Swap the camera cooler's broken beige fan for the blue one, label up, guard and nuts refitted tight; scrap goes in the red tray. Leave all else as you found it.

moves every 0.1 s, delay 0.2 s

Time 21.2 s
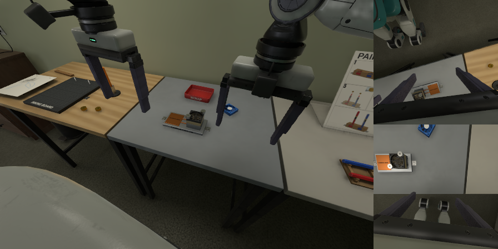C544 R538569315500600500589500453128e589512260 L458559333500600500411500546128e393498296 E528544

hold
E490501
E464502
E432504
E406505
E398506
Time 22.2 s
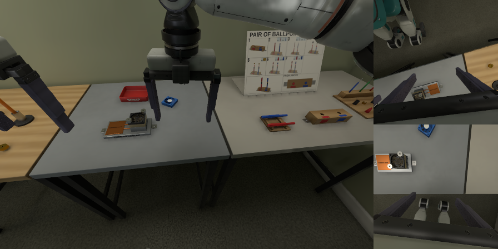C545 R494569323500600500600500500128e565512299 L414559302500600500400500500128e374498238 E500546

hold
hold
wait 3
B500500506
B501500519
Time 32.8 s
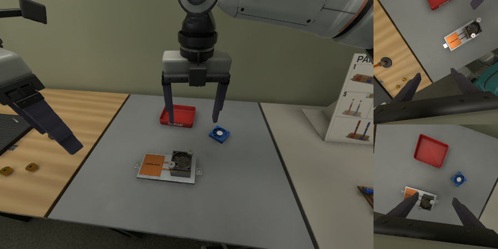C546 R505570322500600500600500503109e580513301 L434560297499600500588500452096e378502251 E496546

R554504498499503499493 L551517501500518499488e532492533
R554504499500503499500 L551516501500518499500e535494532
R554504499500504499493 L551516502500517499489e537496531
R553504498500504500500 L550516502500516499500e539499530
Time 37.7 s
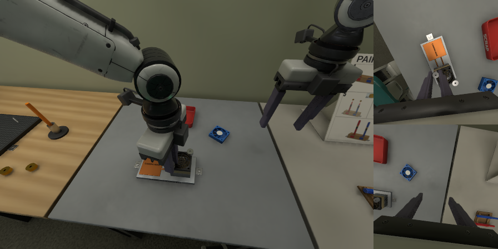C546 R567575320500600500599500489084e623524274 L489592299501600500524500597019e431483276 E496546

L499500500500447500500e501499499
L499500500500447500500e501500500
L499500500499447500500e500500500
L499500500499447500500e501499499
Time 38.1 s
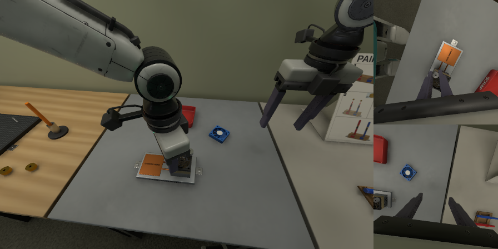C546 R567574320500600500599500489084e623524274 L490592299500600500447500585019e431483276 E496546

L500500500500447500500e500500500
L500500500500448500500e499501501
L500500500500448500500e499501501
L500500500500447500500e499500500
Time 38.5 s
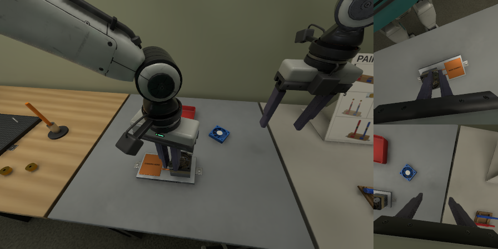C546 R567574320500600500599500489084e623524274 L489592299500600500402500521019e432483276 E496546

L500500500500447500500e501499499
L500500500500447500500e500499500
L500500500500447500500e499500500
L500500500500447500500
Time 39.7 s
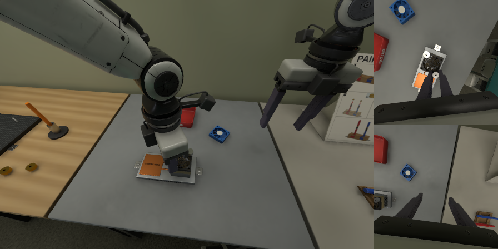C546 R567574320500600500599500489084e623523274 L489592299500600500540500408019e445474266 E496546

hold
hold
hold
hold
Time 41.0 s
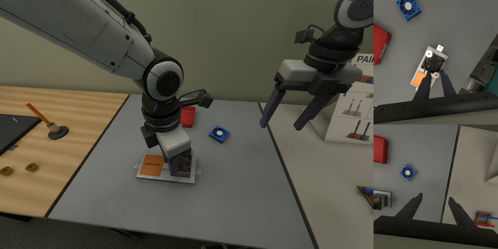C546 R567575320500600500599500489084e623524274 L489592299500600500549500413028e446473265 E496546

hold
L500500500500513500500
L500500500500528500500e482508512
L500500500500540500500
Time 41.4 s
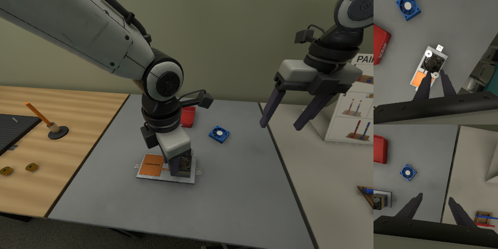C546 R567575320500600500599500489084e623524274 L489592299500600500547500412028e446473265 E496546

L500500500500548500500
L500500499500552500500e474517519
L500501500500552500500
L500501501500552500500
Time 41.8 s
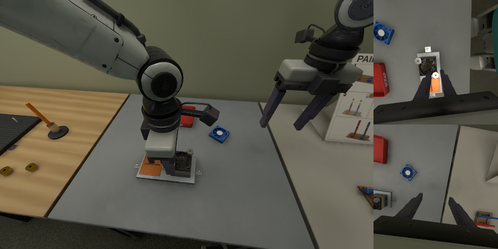C546 R567574320500600500599500489084e623524274 L489592299500600500495500400029e438478271 E496546

L500500500500552500500
R500500500 L500500500500553500500
L500500500500553500500
L500500500500552500500e489516509
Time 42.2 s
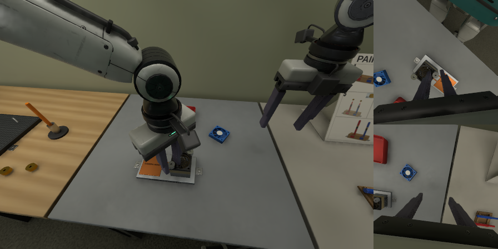C546 R567575320500600500599500489084e623524274 L489592299500600500419500441029e428486278 E496546

L500500499500552500500
L500500499500553500500e492514508
L500500500500553500500
L500500500500553500500
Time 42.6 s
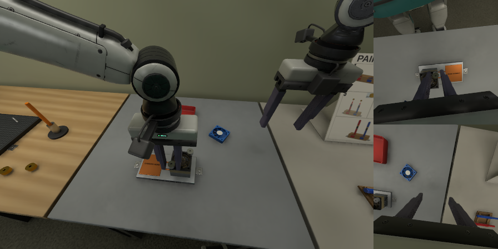C546 R567574320500600500599500489084e623524274 L489592298500600500401500516029e422494283 E496546

L500501500500553500500e495514506
L500500500500552500500
L500500500501552500500
L500500500501553500500e497512505
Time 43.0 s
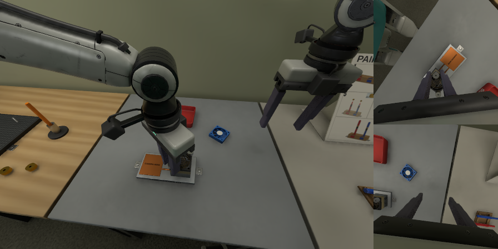C546 R567574320500600500599500489084e623524274 L489592298500600500435501576029e419500286 E496546

L500500500500553501500
L500500500500553501500e498511505
L500501500500553500500
L500500500500553500500e496510503
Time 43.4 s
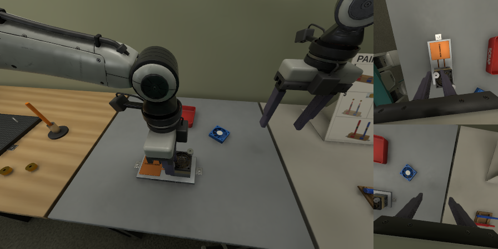C546 R567574320500600500599500489084e623524274 L489592298500600500518500598029e417506289 E496546

L500500500500553500500
L501500500500553500500
L500500500500553500500e498510503
L500500500500552500500
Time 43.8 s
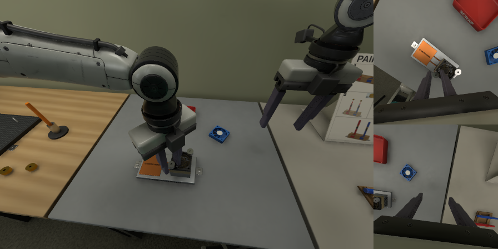C546 R567574320500600500599500489084e623524274 L489592298500600500583500555029e416511290 E496546

L500500500500552500500e498507502
L500500500500553500500
L500500500500553500500
L500501500500553500500e500509502
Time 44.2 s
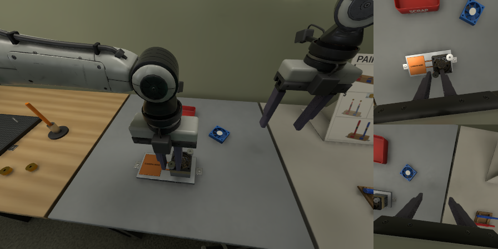C546 R567575320500600500599500489084e623524274 L489592298500600500598500480029e415516291 E496546

L500500500500551500500
L500500500500544500500
L500500500500534500500e500504501
L500500500500519500500
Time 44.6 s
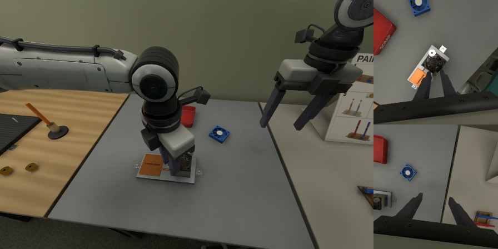C546 R567574320500600500599500489084e623524274 L490592298500600500556500417029e415519292 E496546

hold
L500500500500501500500
L500500500500500500471
hold
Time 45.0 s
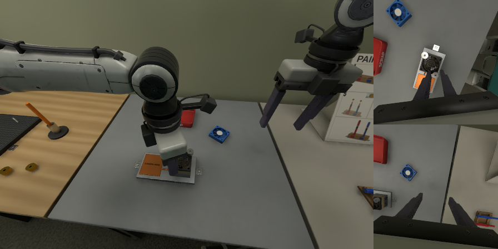C546 R567574320500600500599500489084e623524274 L489592298500600500534500406028e415521293 E496546

hold
hold
hold
hold
hold
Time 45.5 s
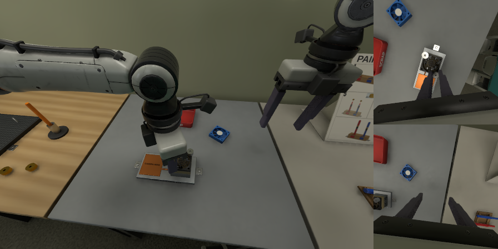C546 R567574320500600500599500489084e623524274 L489592299500600500534500406018e415521293 E496546

hold
L500500499500487500500
L500500499500472500500
L500500499500460500500e500492498
L500500499500451500500
L500500500500447499500e500490497
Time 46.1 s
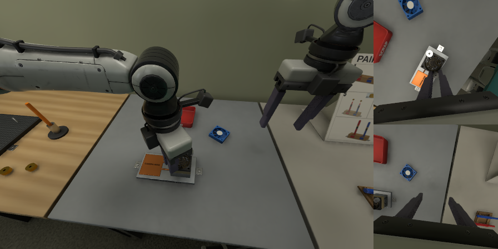C546 R567574320500600500599500489084e623524274 L489592299500600500559500419018e415520293 E496546

L500500500500447499500
L500500500500447500500
L500500500500447500500e500489497
L500500500500447500500
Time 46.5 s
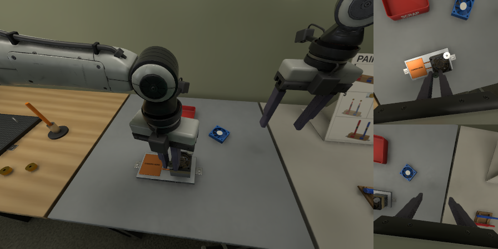C546 R567574320500600500599500489084e623523274 L489592299500600500599500484018e415516292 E496546

L500500500500447500500
L500500500500447500500e501490497
L500500500500447500500
L500500500500447500500e502488496
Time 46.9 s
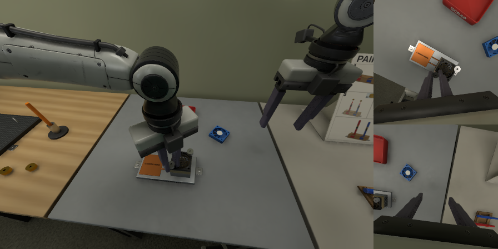C546 R567574320500600500599500489084e623524274 L490592299500600500580500560018e416512291 E496546

L500500500500447500500
L500500499500447500500e503487495
L499500499500447500500
L499500499500448500500e503486494
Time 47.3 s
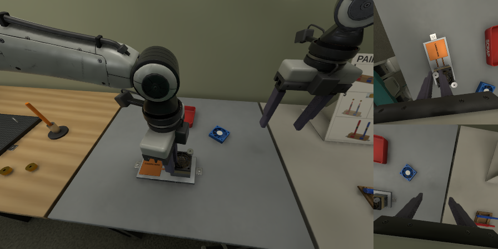C546 R567574320500600500599500489084e623524274 L490592299500600500523500597018e417507289 E496546

L499500499500448500500
L500500499500447500500
L500500499500447500500e506485493
L500500499500447500500
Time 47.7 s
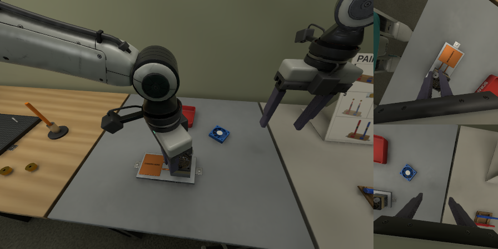C546 R567574320500600500599500489084e623523274 L489592299500600500439500579018e419501287 E496546

L500500499500447500500e507484492
L500500499500447500500
L500500499500447500500e509483491
L500500499500448500500
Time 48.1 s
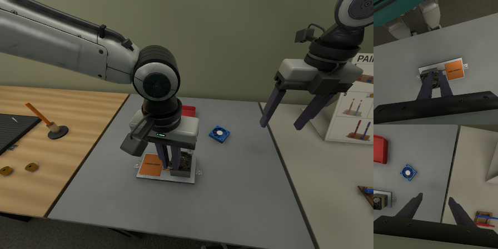C546 R567574320500600500599500489084e623523274 L490592299500600500401500511018e422495284 E496546

L500500499500448500500e512483489
L500500499500447500500
L500500499500447500500
L500500499500447500500e516483487
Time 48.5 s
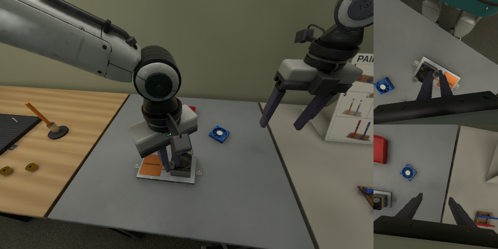C546 R567574320500600500599500489084e623523274 L489592299500600500422500437018e426488280 E496546

L500500499500447500500
L500500499500448500500
L500500499500449500500e521484485
L500500499500456500500e529481479
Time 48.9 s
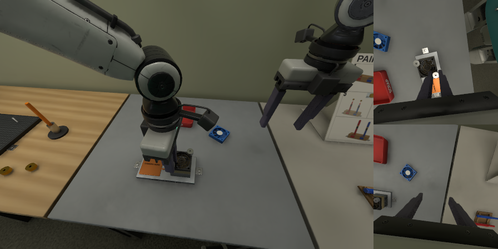C546 R567574320500600500599500489084e623523274 L489592299500600500491500400018e433481274 E496546

L500500499500466500510e536481474
L500500500500481500500
Le511496493
hold
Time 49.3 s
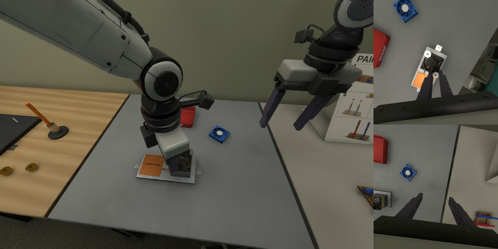C546 R567575320500600500599500489084e623524274 L489592299500600500548500412018e444474266 E496546

hold
hold
hold
hold
L500500500500513500500e489505507
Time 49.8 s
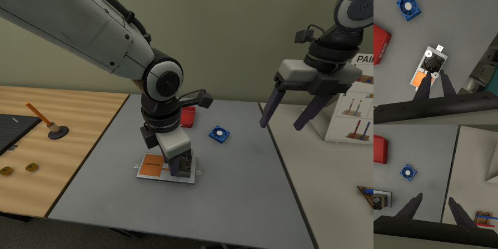C546 R567575320500600500599500489084e623524274 L489592299500600500550500413028e447473264 E496546

L500500500500528500500e479509515
L500500500500540500500
L500500500500548500500
L500500499500552500500e474518519
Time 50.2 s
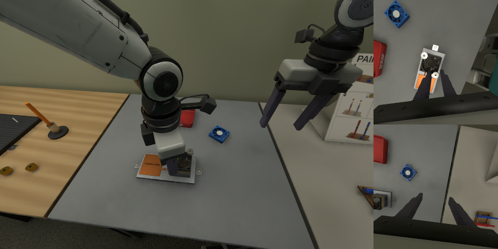C546 R567574320500600500599500489084e623524274 L489592298500600500524500403028e443475267 E496546

L500500500500553500500e473522520
L500500501500552500500
L500500501500552500500
L500500500500553500500e486516512
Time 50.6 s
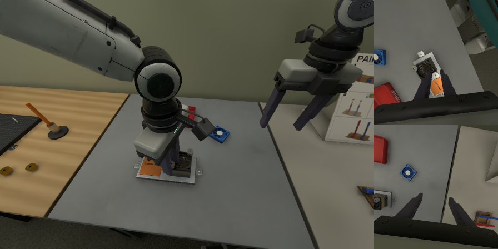C546 R567574320500600500599500489084e623524274 L489592298500600500448500415028e432482275 E496546

L500500499500553500500
L500500499500552500500
L500501500500552500500e491516509
L500501500500553500500
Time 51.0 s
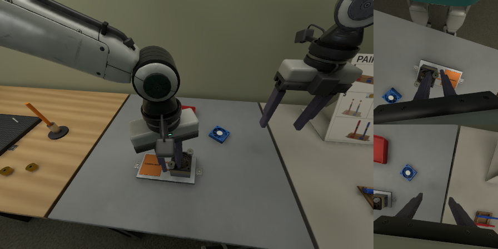C546 R567575320500600500599500489084e623524274 L489592298500600500403500477028e425490281 E496546

L501500500500553500500
L500500500500553500500e494514507
L500500500501553500500
L500500500501552500500
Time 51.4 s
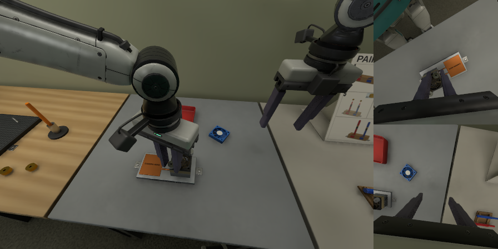C546 R567574320500600500599500489084e623524274 L489592298500600500411500545028e420498285 E496546

L500500500500552500500e496512505
L500500500500553500500
L500500500500553500500
L500500500500553501500e498512505
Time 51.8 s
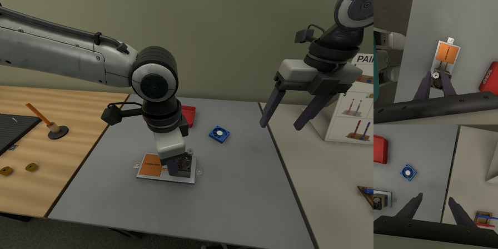C546 R567574320500600500599500489084e623524274 L489592299500600500479500598028e418503287 E496546

L500500500500553500500
L500500500500553500500e497509503
L500501500501553500500
L501500500501553500500
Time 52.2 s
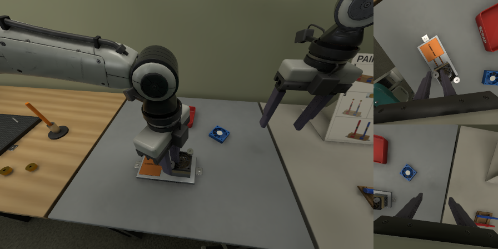C546 R567574320500600500599500489084e623524274 L489592298500600499555500583028e416509290 E496546

L500500500500552500500e498508502
L500500500500552500500
L500500500500553500500
L500500500500553500500e500510503
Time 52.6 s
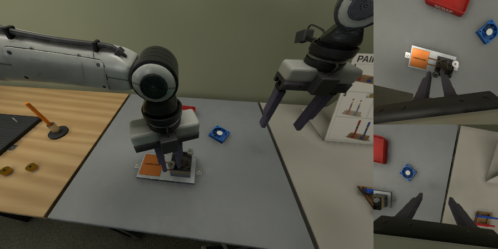C546 R567574320500600500599500489084e623523274 L489592299500600500598500519028e416513291 E496546

L499500500500553500500
L500500500500553500500e500508502
L500501500500551500500
L500500500500544500500
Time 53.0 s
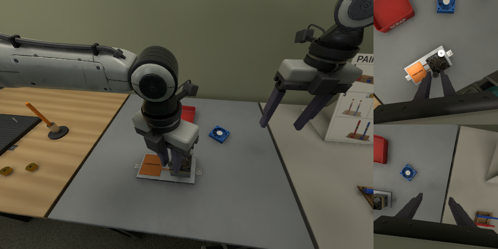C546 R567574320500600500599500489084e623524274 L489592298500600500587500451028e415518292 E496546

L500500500500534500500e500504501
L500500500500519500500
hold
hold
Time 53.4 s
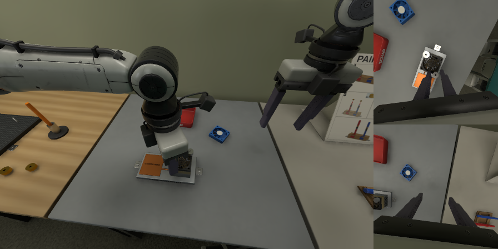C546 R567574320500600500599500489084e623524274 L489592298500600500536500407028e415521293 E496546

L500500500500500500472
hold
hold
hold
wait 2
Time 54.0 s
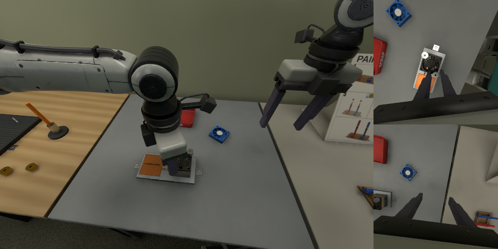C546 R567574320500600500599500489084e623524274 L489592299500600500534500406019e415521293 E496546

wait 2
L500500499500487500500
L500500499500472500500
L500500500500460500500e501492498
L500500500500451500500
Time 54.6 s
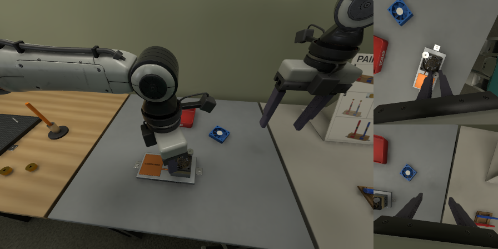C546 R567574320500600500599500489084e623524274 L489592299500600500541500409018e415521293 E496546

L500500500500447500500
L500500500500447500500e501490498
L500500500500447500500
L500500500500447500500e501490497
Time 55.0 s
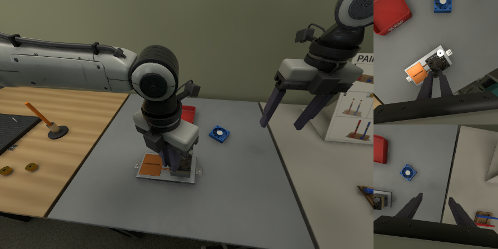C546 R567574320500600500599500489084e623523274 L489592299500600500590500456018e415517292 E496546

L500500500500447500500
L500500500500447500500e501489497
L500500500500447500500
L500500500500447500500e501489496
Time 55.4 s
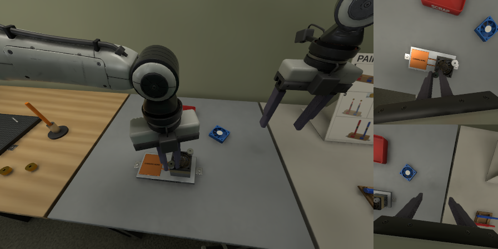C546 R567574320500600500599500489084e623524274 L489592299500600500597500524018e416513291 E496546

L499500500500448500500
L499500500500448500500e501487495
L499500500500447500500
L499500500500447500500
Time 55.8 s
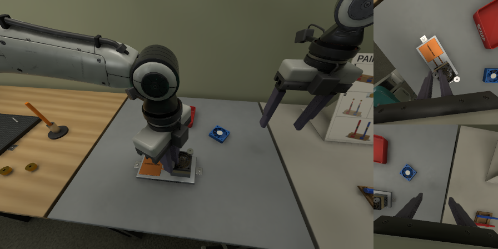C546 R567574320500600500599500489084e623524274 L490592299500600500551500586018e417508289 E496546

L499500499500447500500e504487495
L499500499500447500500
L499500499500447500500e506485493
L499500499500447500500
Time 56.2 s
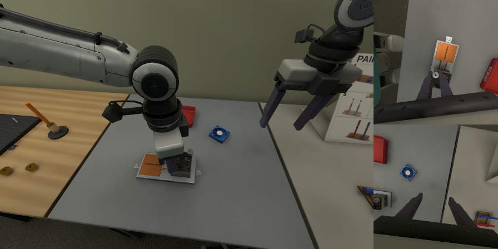C546 R567574320500600500599500489084e623524274 L490592299500600500465500594018e418503287 E496546

L499500499500447500500
L499500499500447500500e509484493
L500500499499447500500
L500500499499447500500e511483491
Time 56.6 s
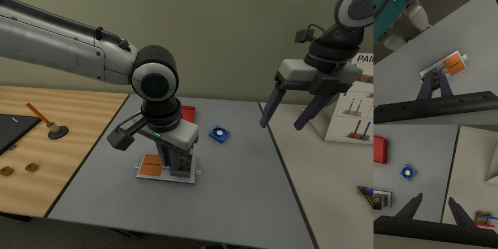C546 R567574320500600500599500489084e623523274 L489592299501600500413500549018e420497285 E496546

L500500499499448500500
L500500499500448500500
L500500499500447500500e513483488
L500500499500447500500
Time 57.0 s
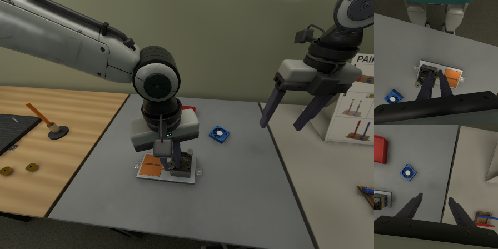C546 R567575320500600500599500489084e623524274 L489592299500600500407500463018e425490281 E496546

L500500499500447500500e516483487
L500500499500447500500
L500500499500448500500e519484485
L500500499500449500500
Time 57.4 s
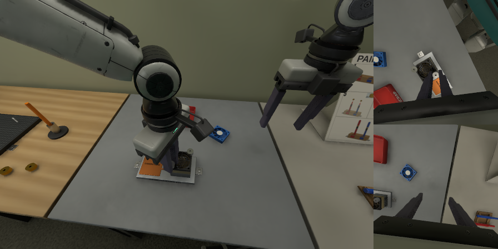C546 R567574320500600500599500489084e623523274 L489592299500600500453500412018e431483276 E496546

L500500499500456500500e527483480
L500500500500466500500e536481474
L500498500500481500500
L500497500e509495492
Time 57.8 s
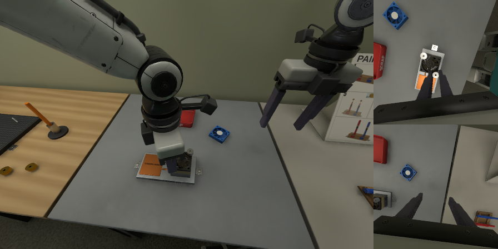C546 R567574320500600500599500489084e623523274 L489592298500600500534500406018e440476268 E496546

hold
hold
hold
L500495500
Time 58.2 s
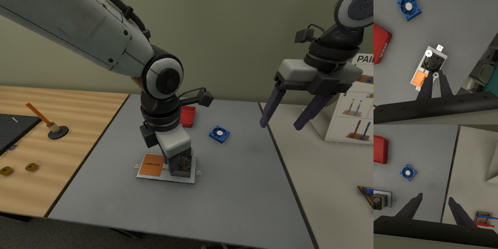C546 R567574320500600500599500489084e623524274 L489591298500600500550500413018e447472263 E496546

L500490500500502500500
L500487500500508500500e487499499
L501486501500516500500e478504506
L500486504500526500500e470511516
